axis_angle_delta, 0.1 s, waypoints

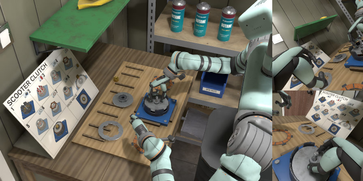R 412 -154 76, -13 42 -90, 94 33 1, 18, tips 13 18 104, 13 61 105, 6 36 58. L 430 51 115, 36 -54 -76, -71 36 -60, 19, tips 14 -18 90, 14 -62 91, 5 -37 63. Base. Camera 155 795 1043, 26 -69 -68, -94 -35 0

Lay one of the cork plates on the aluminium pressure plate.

right position: 0.3 -0.9 3.0; rotation: 0.28 0.20 -0.94 0.5; gripper: 2.8; thumb: 0.0 -0.9 0.0; index: 0.0 0.8 0.0; middle: 0.0 0.1 0.3
left position: 0.1 -0.2 -0.4; rotation: 0.76 0.65 0.00 1.6; gripper: 2.0; thumb: 0.0 0.1 0.0; index: 0.0 0.0 0.0; middle: -0.1 0.0 0.0
base: 0.0 0.0 0.0
